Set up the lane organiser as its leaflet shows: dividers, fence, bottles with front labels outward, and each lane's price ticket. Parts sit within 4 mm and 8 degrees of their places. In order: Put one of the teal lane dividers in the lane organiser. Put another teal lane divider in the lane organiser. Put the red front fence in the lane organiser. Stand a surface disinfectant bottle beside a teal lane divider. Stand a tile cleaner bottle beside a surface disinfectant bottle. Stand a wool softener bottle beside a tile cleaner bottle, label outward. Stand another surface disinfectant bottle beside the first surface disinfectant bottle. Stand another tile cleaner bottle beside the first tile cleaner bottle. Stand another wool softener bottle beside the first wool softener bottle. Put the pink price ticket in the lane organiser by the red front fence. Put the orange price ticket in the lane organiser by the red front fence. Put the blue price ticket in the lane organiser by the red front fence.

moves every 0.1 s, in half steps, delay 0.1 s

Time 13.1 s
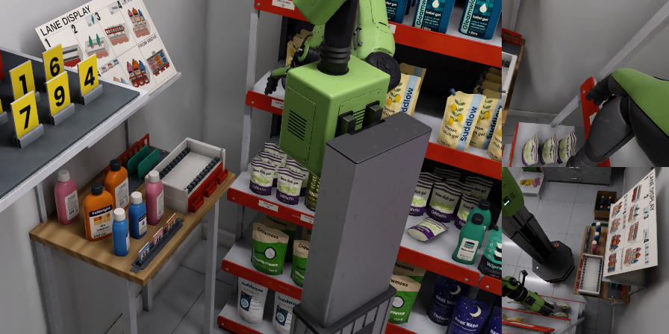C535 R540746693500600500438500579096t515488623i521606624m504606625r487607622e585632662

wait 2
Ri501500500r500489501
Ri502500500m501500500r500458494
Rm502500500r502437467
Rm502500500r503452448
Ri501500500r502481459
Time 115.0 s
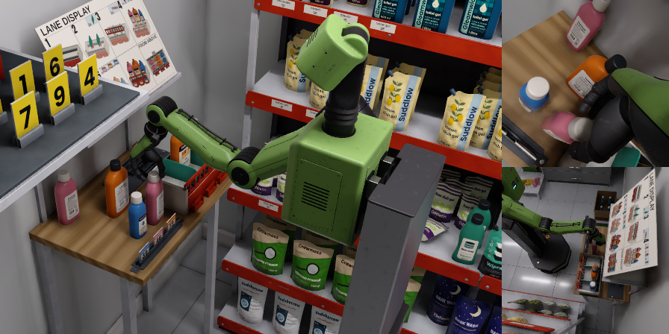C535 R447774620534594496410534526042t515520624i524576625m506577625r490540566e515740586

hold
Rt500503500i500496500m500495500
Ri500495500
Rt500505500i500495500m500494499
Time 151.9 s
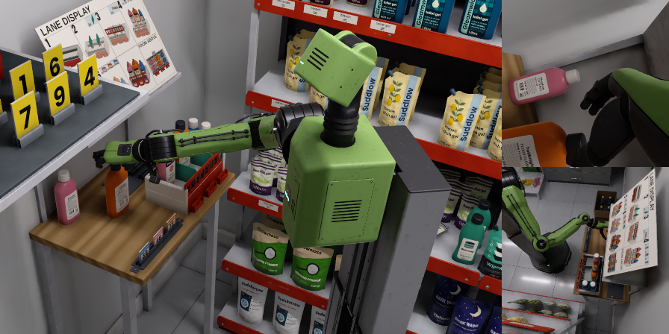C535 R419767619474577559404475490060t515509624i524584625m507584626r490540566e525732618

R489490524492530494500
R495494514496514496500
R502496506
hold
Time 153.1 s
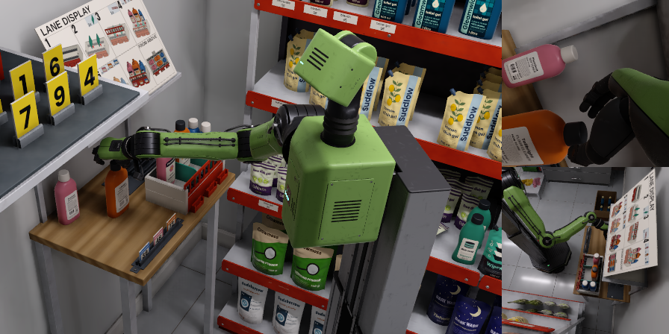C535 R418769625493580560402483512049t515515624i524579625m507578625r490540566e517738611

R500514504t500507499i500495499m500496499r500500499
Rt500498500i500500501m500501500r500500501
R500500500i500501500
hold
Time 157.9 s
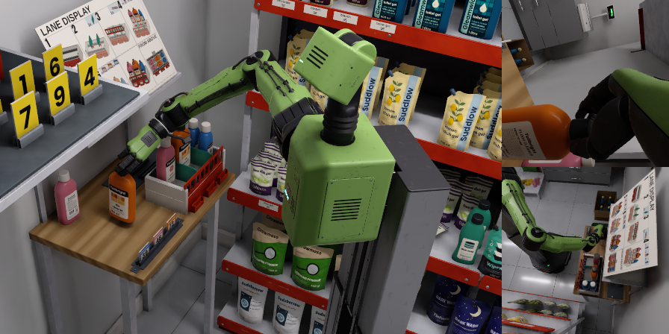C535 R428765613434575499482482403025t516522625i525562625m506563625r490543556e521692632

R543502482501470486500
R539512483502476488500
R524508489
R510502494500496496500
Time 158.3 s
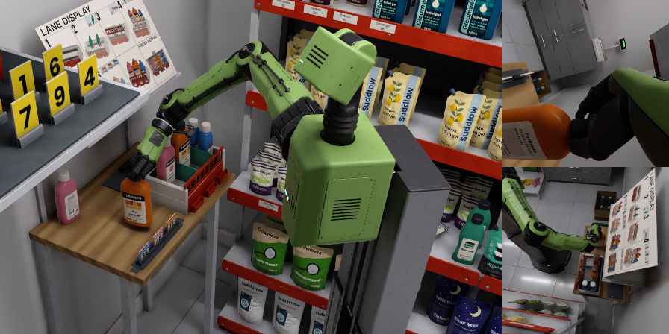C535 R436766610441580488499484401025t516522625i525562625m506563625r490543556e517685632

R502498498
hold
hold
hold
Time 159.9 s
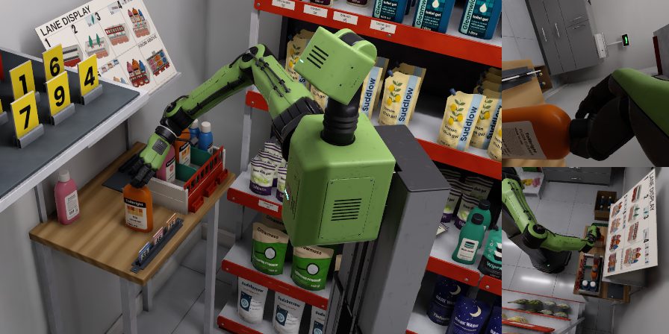C535 R437771608439579492495486401025t516522625i525562625m506563625r490543556e519688632

hold
hold
hold
R498504500t500510498i499496499m500496498
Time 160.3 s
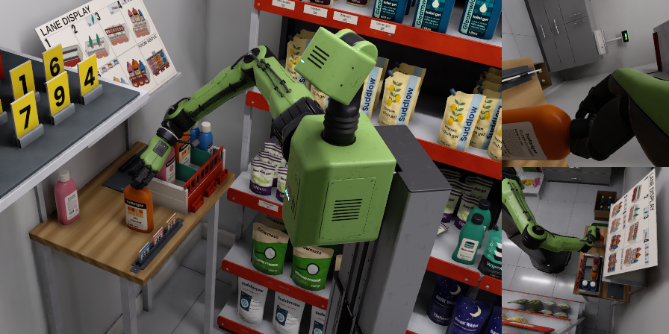C535 R438772608439579493493486401025t515523625i524562625m506563625r490543556e520689632

Rt501500500i500499500m500499500
Rt500498500i500501500m500501500
Rt500497500i500503500m500503500
Rt500497500i500504500m500504500
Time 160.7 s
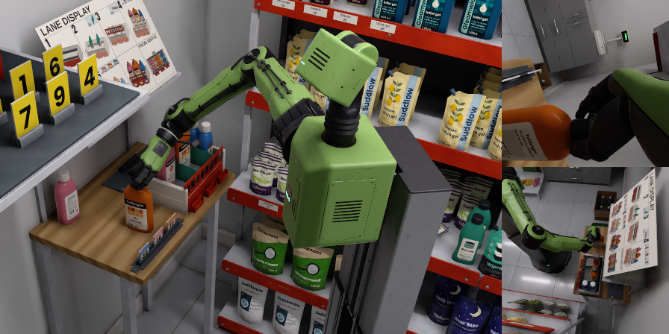C535 R438772608439579493494486401029t515520625i525564625m506565625r490543556e520689632

Rt500494500i500511500m500510500r500499502
Rt500498500r500499505
Rt500501500i499506500r500497506
Rr500498506
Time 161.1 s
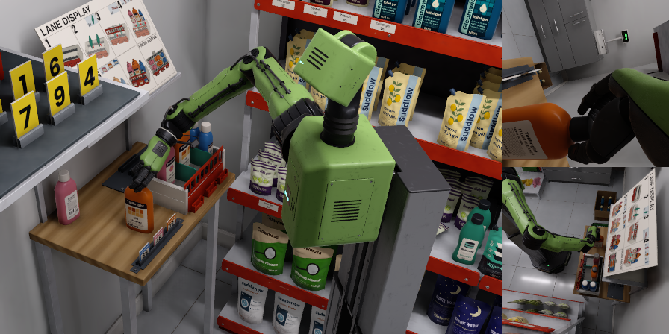C535 R437773608439579493493486401042t515516625i525573625m506573625r490542558e520689632

Rr500499505
R498492502498498500500
R498478502494494498500r500501502
R496466504492490498500
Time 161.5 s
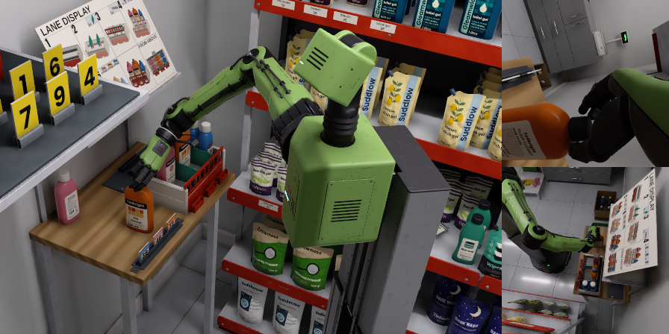C535 R437772608439579491495485401042t515518625i524575625m506575625r490540565e520689632

R496460504490488496500
R498462504490490496500
R498466502492492496500
R498476502496494498500
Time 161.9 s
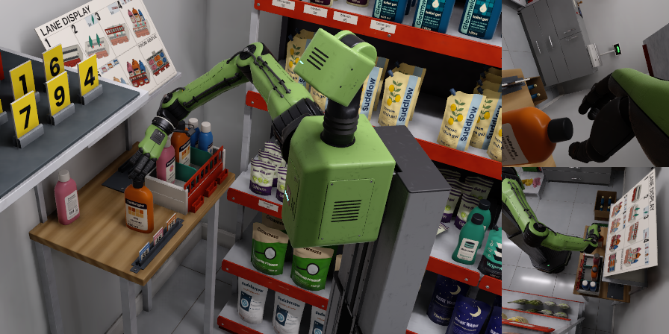C535 R437765609442580482501479402042t515518625i524575625m506575625r490540566e517686632

R500488500
hold
hold
R482500495502516494500t500493500i500508500m500508500
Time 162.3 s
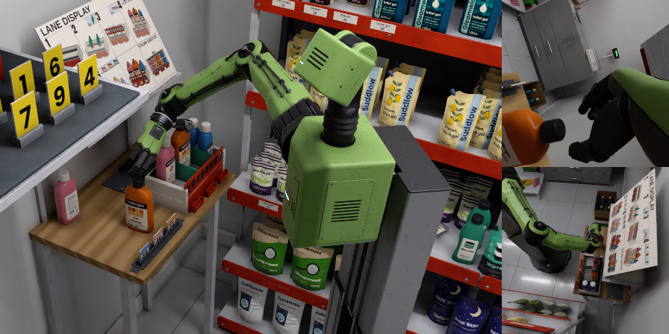C535 R436762609444580479503477403042t515518625i524575625m506575625r490540566e516685631

R464502489502532488500t500491500i500510500m500509500
R453504480502544488500
R449510476504550492500i500503500m500503500
R455510474506552500500
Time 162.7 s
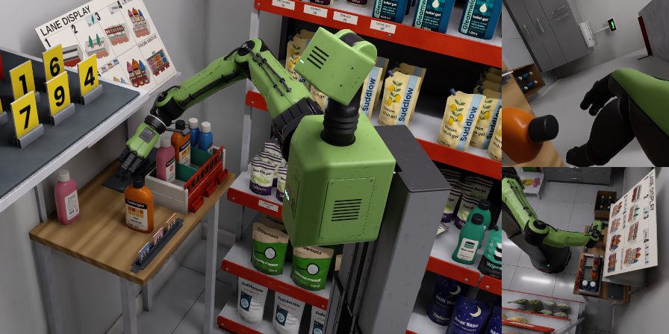C535 R429763607446584494478480404059t515510625i524584625m506584625r490540566e515683631

R465508475508550506500
R477504477512546510500
R487500479516542513500
R497496482516542513500
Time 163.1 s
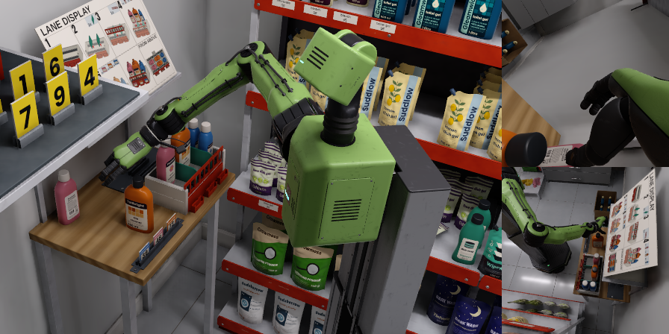C535 R423764603445582519447484416060t515509625i524584626m506584625r490540566e517685632

R509490486514542513500
R518486491512546512500
R526484497508548510500
R534484501502552508500
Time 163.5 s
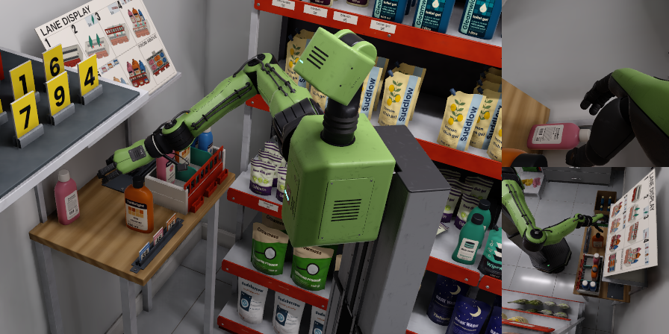C535 R425762601449574543425486436060t515509625i524584626m506584625r490540566e522694632

R536484503496556506500
R538490505492556504500
R538496509490554502500
R532508511490548498500
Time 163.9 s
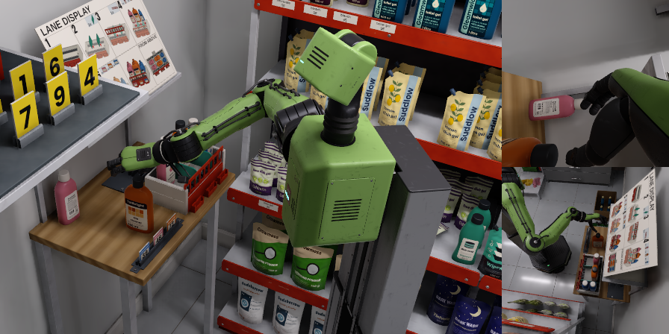C535 R433759603466575557407481470060t515509625i524584626m506584625r490540566e529710629

R522516511490538496500
R512514508494520496500
hold
hold
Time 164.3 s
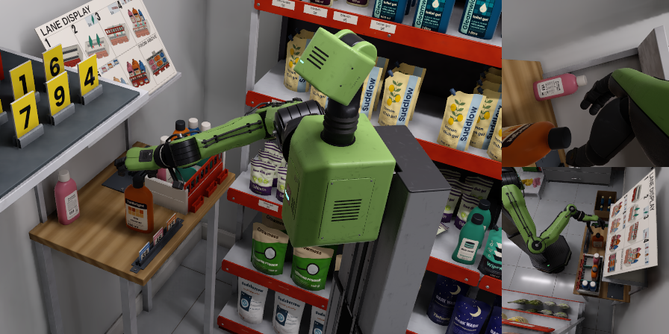C535 R438762604481579558402482492060t515509625i524584626m506584625r490540566e531725623

hold
hold
hold
R498514504t500504500i500495500m500495500
R498528508498500498500
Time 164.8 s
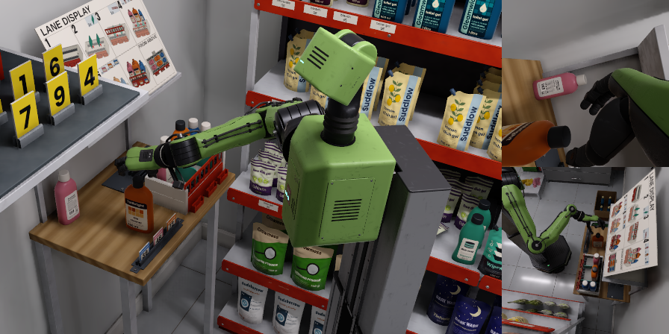C535 R438762605481579559402482492060t515509625i524584626m506584625r490540566e531725623

R498534510496498498500i500495500m500495500
R498534510496498498500t500504500i500497500m500497500
R498534508498498498500
R498530506498498498500t500504500i500497500m500498500
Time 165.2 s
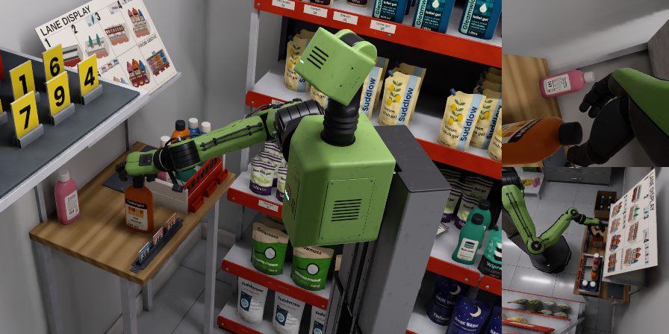C535 R438768607482580557402484492050t515514625i524579626m506579625r490540566e532727622

R498518504t500501500i500499500m500499500
hold
R500502500500500500500
hold
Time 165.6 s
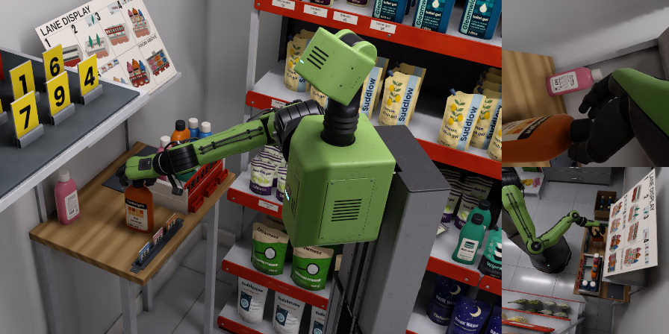C535 R437772608483581556402485491045t515516625i524577626m506577625r490540566e533729621

Rt500504500i500495500m500496500
Rt500505500m500495500
Rt500506500i500494500m500495500
Rt499506500i500494500m500495500
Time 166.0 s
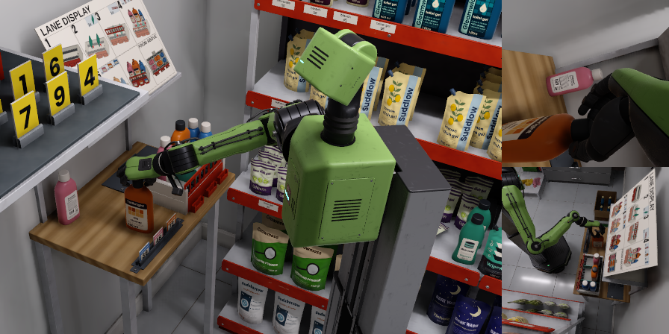C535 R437773608483581556402485491039t516519625i524573626m506574625r490540566e533729621

Rt499505500i500494500m500495500
Rt500500499i500494500m500495500
Ri500494500m500495500
Ri500494500m500495500
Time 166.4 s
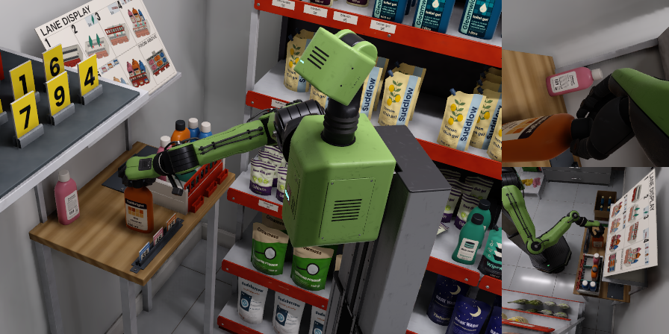C535 R437772608483581556402485491030t515521625i524565626m506567625r490540566e533729621

Rt500501500i500498500m500499500
Rt500509499i499497499m500498499r500500499
Rt501516497i499494498m500496498r500500497
R502500500t501520496i499491497m500493497
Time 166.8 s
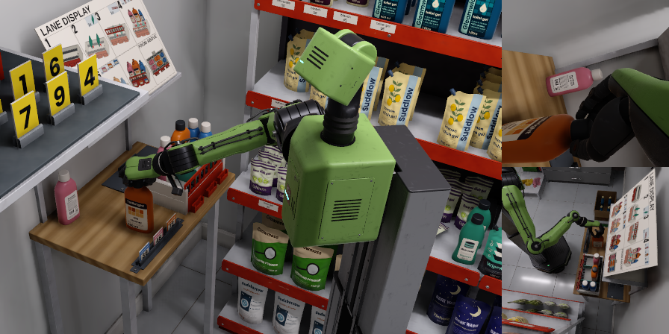C535 R437772608482581556402485491028t515522624i524563626m506565625r490541565e533729621

Rt501518496r500500497
Rt501519496i498489497m499491497r500500497
hold
Rr500500497
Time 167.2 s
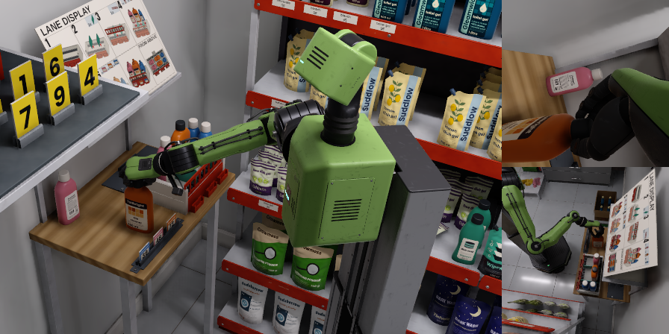C535 R437772608483581556402485491026t515523624i524563626m506565625r490541562e533728621

hold
Rt502519495r500501497
hold
hold
R502498500r500501499
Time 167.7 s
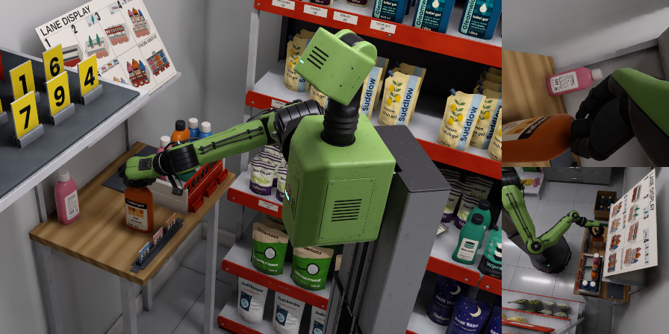C535 R437772608483581556402485491026t515523625i524563626m506565625r490541557e533728621

hold
hold
hold
R500484498502500502500
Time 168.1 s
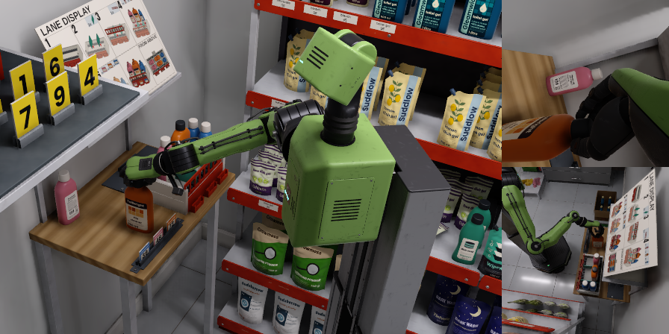C535 R437772608483581556402485491026t515523625i524563626m506565625r490542556e533728621

R498470498504498504500
R490466496506488506500
R484472493508476506500
R478482493508466504500
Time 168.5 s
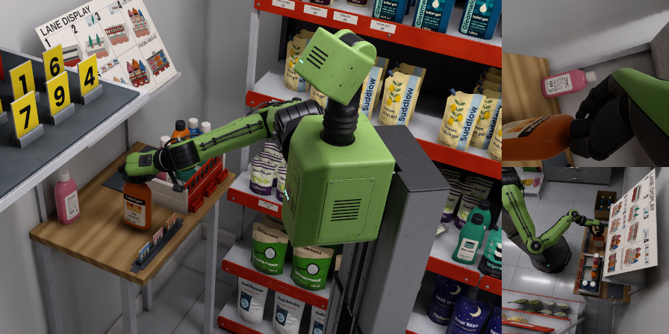C535 R436768608479580557402483487026t516523625i524563626m506564625r490542556e532723624

R474492493506462502500
R474498493506462500500
R474498493506460500500
R476500495504460498500
